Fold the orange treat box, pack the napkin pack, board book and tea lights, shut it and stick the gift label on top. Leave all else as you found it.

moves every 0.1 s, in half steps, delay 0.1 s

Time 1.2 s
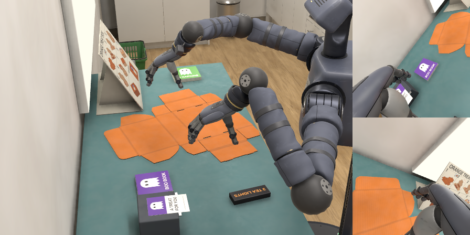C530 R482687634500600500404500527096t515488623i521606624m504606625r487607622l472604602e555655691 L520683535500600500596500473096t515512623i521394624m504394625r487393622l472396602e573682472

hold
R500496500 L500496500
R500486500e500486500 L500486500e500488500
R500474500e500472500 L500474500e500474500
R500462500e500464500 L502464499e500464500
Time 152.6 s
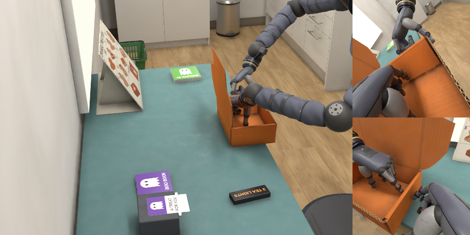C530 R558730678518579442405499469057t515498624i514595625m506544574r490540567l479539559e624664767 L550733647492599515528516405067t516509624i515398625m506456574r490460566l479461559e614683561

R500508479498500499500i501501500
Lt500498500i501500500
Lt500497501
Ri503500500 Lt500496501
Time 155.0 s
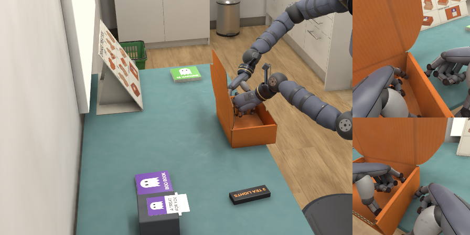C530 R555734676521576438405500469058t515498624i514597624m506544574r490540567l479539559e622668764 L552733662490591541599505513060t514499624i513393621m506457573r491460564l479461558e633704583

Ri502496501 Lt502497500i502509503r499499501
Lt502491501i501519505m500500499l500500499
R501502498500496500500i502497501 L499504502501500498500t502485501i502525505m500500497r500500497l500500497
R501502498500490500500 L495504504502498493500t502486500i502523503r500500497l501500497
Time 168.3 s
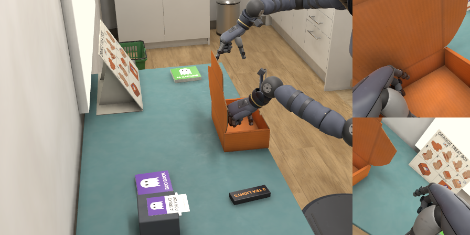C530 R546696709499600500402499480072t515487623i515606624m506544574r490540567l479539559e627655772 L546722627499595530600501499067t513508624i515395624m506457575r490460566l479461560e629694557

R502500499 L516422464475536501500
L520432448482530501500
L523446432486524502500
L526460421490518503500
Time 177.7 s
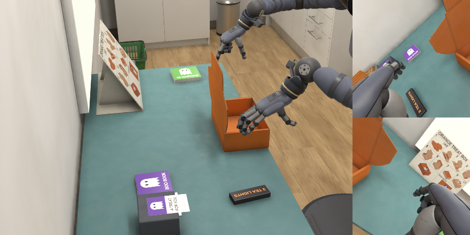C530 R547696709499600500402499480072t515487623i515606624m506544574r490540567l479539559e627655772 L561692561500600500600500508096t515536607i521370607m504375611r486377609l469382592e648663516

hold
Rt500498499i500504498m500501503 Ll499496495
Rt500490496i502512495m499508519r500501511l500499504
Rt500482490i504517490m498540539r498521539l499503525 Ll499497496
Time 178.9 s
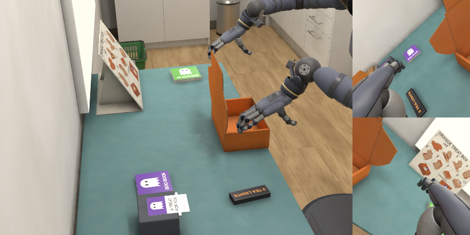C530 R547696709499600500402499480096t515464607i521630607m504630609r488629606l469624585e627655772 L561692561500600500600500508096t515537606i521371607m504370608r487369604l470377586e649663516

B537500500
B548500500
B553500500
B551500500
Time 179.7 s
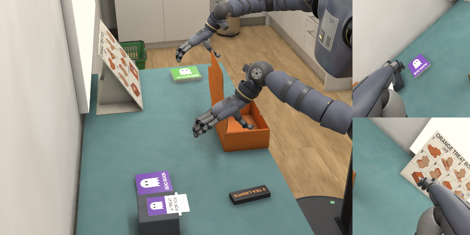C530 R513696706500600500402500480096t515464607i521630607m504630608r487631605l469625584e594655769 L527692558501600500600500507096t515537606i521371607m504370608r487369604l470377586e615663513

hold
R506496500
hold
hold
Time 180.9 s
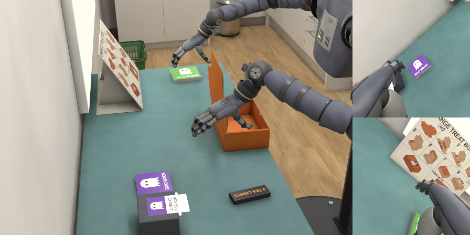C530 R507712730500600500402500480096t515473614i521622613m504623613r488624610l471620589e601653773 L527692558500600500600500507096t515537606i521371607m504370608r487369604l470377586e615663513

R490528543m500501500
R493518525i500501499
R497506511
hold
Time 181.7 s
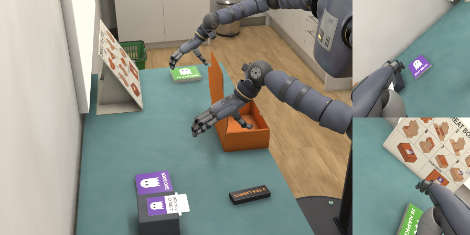C530 R504719741500600500402500481096t515470613i521623613m504624614r488624610l471621589e601654772 L527692558500600500600500507096t515537606i521371607m504370608r487369604l470377586e615663513

R489532552
R489532553
R489532552
R489532547
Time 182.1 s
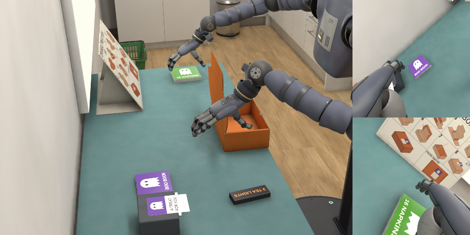C530 R501726753500600500402500481096t515470613i521623613m504624614r488624610l471621589e601656772 L527692558500600500600500507096t515537606i521371607m504370608r487369604l470377586e615663513

R492540534
R494546521
R497536509
R499518502
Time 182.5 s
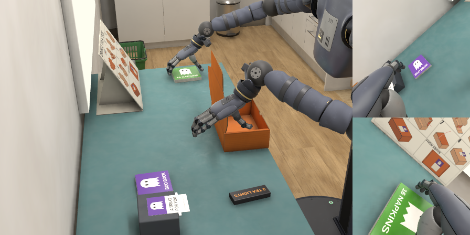C530 R500735759500600500402500481096t515470613i521623613m504624614r488624610l471621589e598661769 L527692558500600500600500507096t515537606i521371607m504370608r487369604l470377586e615663513

R500506500
R502502499
hold
R500500500500498500500t500504503i500497503m500496504r500496503l501497503
R500500500t500511506i500489508m500488508r500488509l501490509
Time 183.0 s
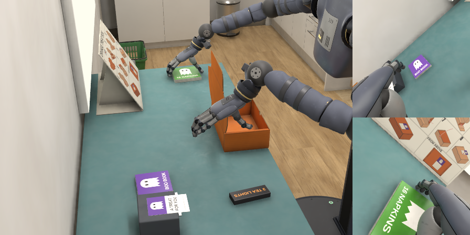C530 R500736759500600500402500481096t515470613i521623613m504624614r488624610l471621589e598662768 L527692558500600500600500507096t515537606i521371607m504370608r487369604l470377586e615663513

Rt500512506i500488508m500487508r500488508l501490509
Rt500503503i500488508m500488507r500488507l501489508
Rt500499499i500498500m500502498r500498501l500497502
Rt499506502i500498500m500503497
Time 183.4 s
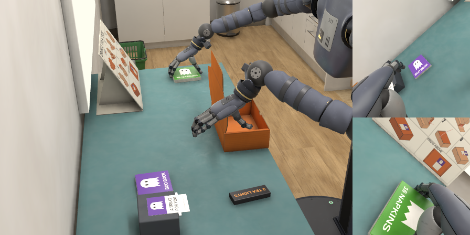C530 R499736759500600500402500480096t516475616i521615620m504613622r488613619l472609599e598662768 L527692558500600500600500507096t515537606i521371607m504370608r487369604l470377586e615663513

Rt499511504i500497500m500503497r500503498
Rm500499500r500500499
Rt500511504i500491504m500494503r500497501l500497502
Rt500510503i500490505m500493503r500497501l500497503
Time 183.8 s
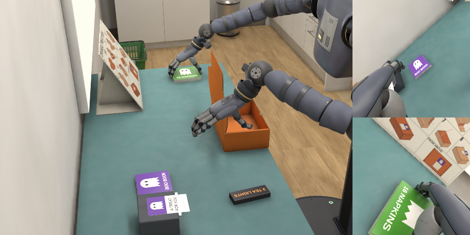C530 R500736759500600500402500480096t515479618i521616618m504616619r488615617l472609599e598662768 L527692558500600500600500507096t515537606i521371607m504370608r487369604l470377586e615663513

hold
Rt499510503m500496501
hold
hold
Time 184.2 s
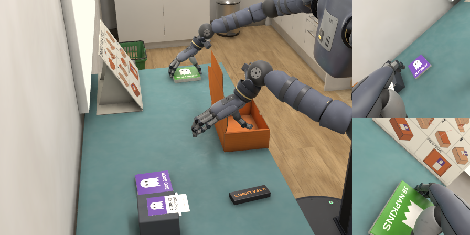C530 R500736759500600500402500480096t516480618i521615619m504614621r488614618l472606601e598662768 L527692558500600500600500507096t515537606i521371607m504370608r487369604l470377586e615663513

R500496500
R500488500
R498474501
R501462498502498499500
R518462484500482500500
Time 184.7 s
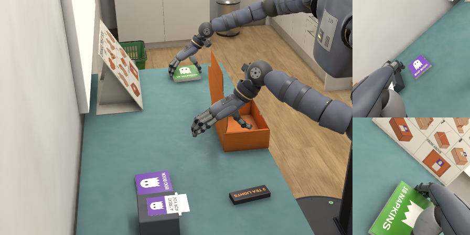C530 R500733759500600500402500480096t516481619i521616619m504614621r487614618l472606601e598661769 L527692558500600500600500507096t515537606i521371607m504370608r487369604l470377586e615663513

R534468469500466500500e520470519
R548472452500466500500t498507502i500489504m501495502
R559476438500470500500
R564478430500474500500
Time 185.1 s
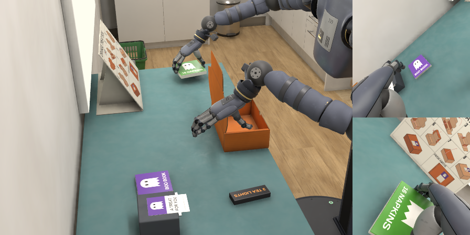C530 R506726753500600501408500462096t516481619i521615619m504614621r487614618l472606601e603655773 L527692558500600500600500507096t515537606i521371607m504370608r487369604l470377586e615663513

R563476426500476500500
R563476426498476499500
R564476428498476499500
R566476428499476498500
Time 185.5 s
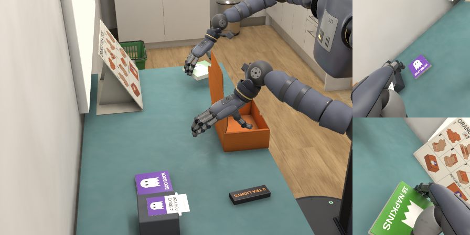C530 R520721737500600501417500445096t515480619i521615619m504614622r488614618l472606601e610647777 L527692558500600500600500507096t515537606i521371607m504370608r487369604l470377586e615663513

R565476426499476498500
R563476426499476498500
R564476428500476500500i499490503m500495501r501497501
R563476426498476501500
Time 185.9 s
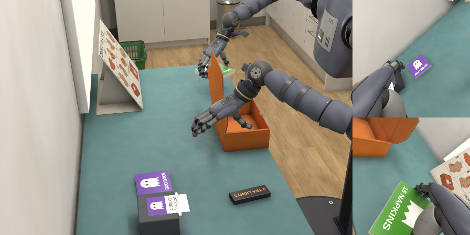C530 R534716721500600501428501430096t515480619i521615619m504614622r488614618l472606601e613641778 L527692558500600500600500507096t515537606i521371607m504370608r487369604l470377586e615663513

R559478426498476499500
R546484419499476498500
R531488411500474500500
R520492406500472500500
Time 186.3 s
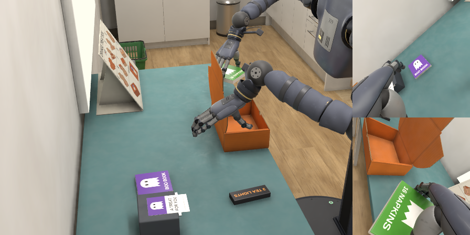C530 R547711704500600500442500418096t515480619i521615619m504614621r488614618l472606601e613641778 L527692558500600500600500507096t515537606i521371607m504370608r487369604l470377586e615663513

R514494402499472498500
R511496400498472499500e435572457
R511496400498472501500
R512496402500472500500
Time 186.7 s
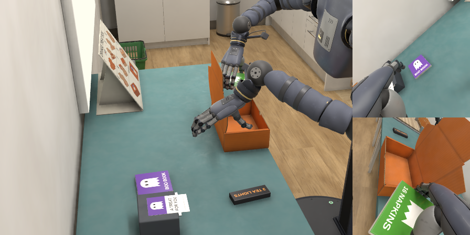C530 R551710682500600500461500408096t515480619i521615619m504614621r488614618l472606601e601657772 L527692558500600500600500507096t515537606i521371607m504370608r487369604l470377586e615663513

R512496402500472500500
R511496400500472500500
R511496400498472501500
R510496403498472501500
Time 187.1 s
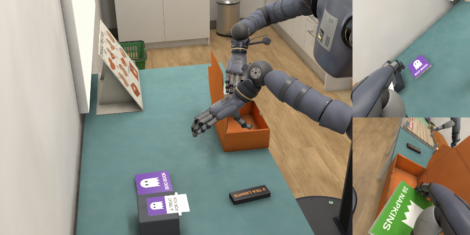C530 R553709661500600500482501402096t515480619i521615619m504614621r488614618l472606601e586671757 L527692558500600500600500507096t515537606i521371607m504370608r487369604l470377586e615663513

R505496406500472500500
R491502417500474500500
R478506434498476501500
R478506454498482501500
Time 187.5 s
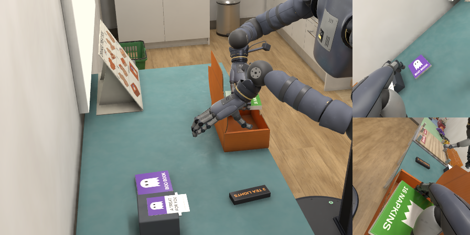C530 R553709640500600501503500400096t515480619i521615619m504614621r488614618l472606601e573677738 L527692558500600500600500507096t515537606i521371607m504370608r487369604l470377586e615663513

R484502474500490500500
R493502490
Rt499506502i500491504r500496501
hold
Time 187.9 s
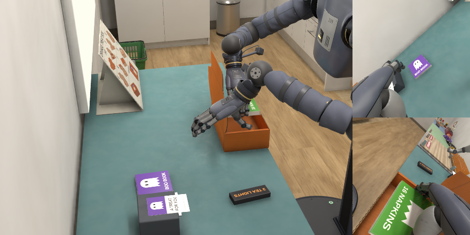C530 R550710633500600501512501401096t515480619i521615619m504614621r488614618l472606601e568678730 L527692558500600500600500507096t515537606i521371607m504370608r487369604l470377586e615663513

hold
R494528500499498502500t498507502r500498501
R490558501501496502500
R494572500500498500500
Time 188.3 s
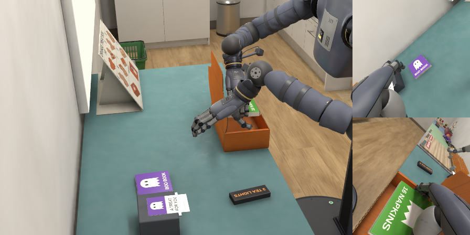C530 R549713633500600500513500401096t516480619i521615619m504614621r488613618l472606601e569679730 L527692558500600500600500507096t515537606i521371607m504370608r487369604l470377586e615663513

R498572501
R500572500
R500568500
R501546502
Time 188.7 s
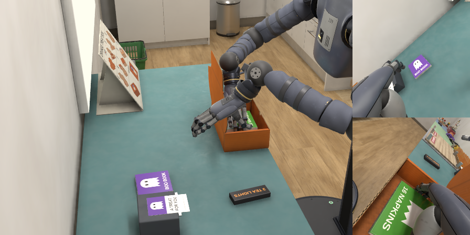C530 R548729633500600500514500401096t516480619i521615619m504614621r488613618l472606601e573684729 L527692558500600500600500507096t515537606i521371607m504370608r487369604l470377586e615663513

R502524501t500505502i500493503m500497501
Rt499502501i500498501m500499500r500499500
R500502500t500499500i500501500m500501500r500501499l500501499
Rt500498499i500502499m500502499r500503498l500502498
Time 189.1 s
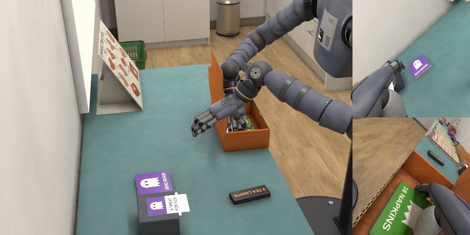C530 R548735633500600500514500401096t516479618i521615619m504614621r488613618l472606601e575686729 L527692558500600500600500507096t515537606i521371607m504370608r487369604l470377586e615663513

Rt500498498i500502498m500503498r500504498l500504497
Rt500497497i500503497m500504496r500504497l500505497
Rt500491493i500509492m500510492r500508494l500510492
Rt498491492i500507494r500508494l500509492
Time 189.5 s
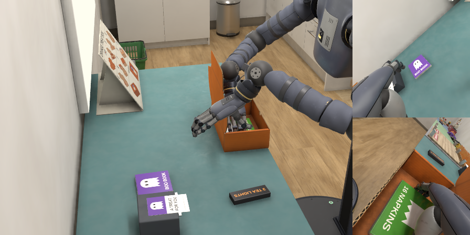C530 R548735633500600500514500401096t516475616i521618617m504617619r488618615l471610598e575686729 L527692558500600500600500507096t515537606i521371607m504370608r487369604l470377586e615663513

Rt499495496r500506495
Rl499504496
Rr500501499l499504496
Rl499504496
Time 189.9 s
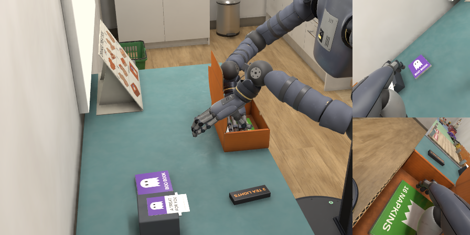C530 R548735633500600500514500401096t515467610i521625611m504626612r488626609l472618592e575686729 L527692558500600500600500507096t515537606i521371607m504370608r487369604l470377586e615663513

hold
hold
R500458500 L465524500500498500500t500493506i500508507m500509507r500508507l502505506
R500414500 L427550501500496500500t500488510i500512510m500513510r500512510
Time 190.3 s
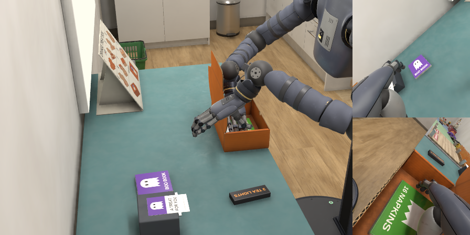C530 R548735633500600500514500401096t515467610i521625611m504626612r488626608l471621588e575686729 L527692558500600500600500507096t515537606i521371607m504370608r487369604l470377586e615663513

R499400502 L413562501500496500500i500511509m500512509r500512509l501505505
R499408511 L412562500500494500500t500492506i500505504m500505504r500505504l500505504
R504422534501506498500 L415558501501494502500i500501500m500501500r500503502
R505440559500514500500 L419558502499494502500t500493503i500507503m500504501
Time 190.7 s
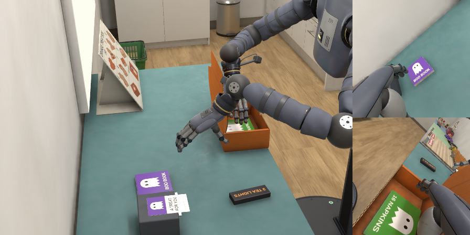C530 R548716634499600500513500401096t515467610i521625611m504626612r488626608l471621588e570680731 L510704558501600500599499511096t515525616i521382617m504382619r487382615l472386595e603671522

R507454579500518500500 L425552502499492502500t500503498i500502502m500501501
R506462590499518498500e538462585 L435544501501492502500t500502499
R506466594499520498500 L454532499501494502500t500495502i500502501m500501501
R507464592502520499500 L473522500498494501500t500479507i500511504m500507502
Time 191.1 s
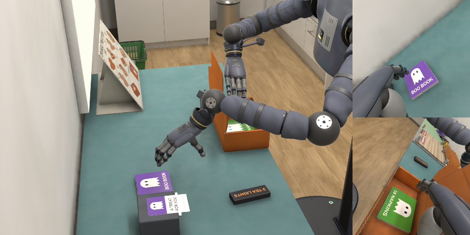C530 R550705650500600500501500400096t515467610i521625611m504626612r488626608l471621588e576673746 L494715559500600501599499516096t515523617i521385619m504384619r487383615l472389598e593675533

R509464591502520499500 L487508500t500501499i500499499m499500500
R507464592500520500500 Lm500497499
R507464592500520500500 Lm500496499
R507466592502518499500
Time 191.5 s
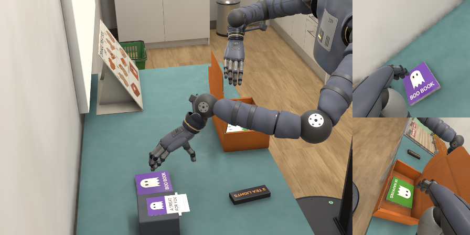C530 R551697671499600500485500401096t515467610i521625611m504626612r488626608l471621588e589661764 L490718559500600500598500519096t516518619i521387619m504385620r487383615l472389598e590676536

R504470582502518499500
R504474570499516498500
R504480549499510498500
R502488529500506500500
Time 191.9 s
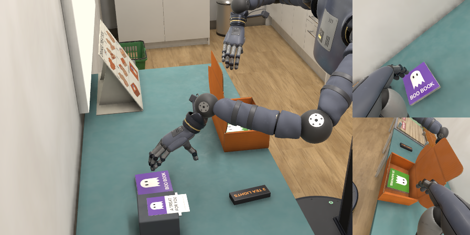C530 R552690689500600500472500404096t515467610i521625611m504626612r488626608l471621588e605646775 L490718559500600500598500519096t516522617i521385618m504384620r487383615l472389598e590676536

R500496513
hold
hold
R500500500 L478514496
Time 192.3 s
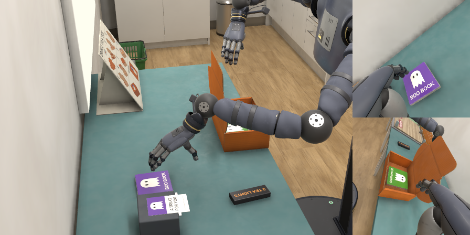C530 R553688693500600500470500405096t515467610i521625611m504626612r488626608l471621588e609642777 L490718559500600500598500519096t515522617i521385618m504384620r487383615l472389598e590676536

L457526496
L449532499500502500500
L449532497
L451532498
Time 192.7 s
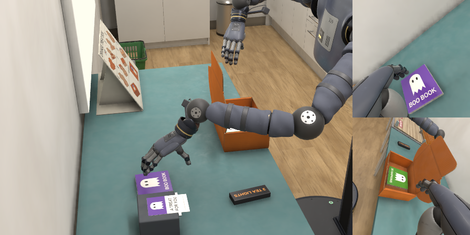C530 R553688693500600500470500405096t515467610i521625611m504626612r488626608l471621588e609642777 L482723558501600500598499518096t515522617i521385618m504384620r487383615l472389597e584675542

L456532499501500502500
L468540499
L481546499
L492536500
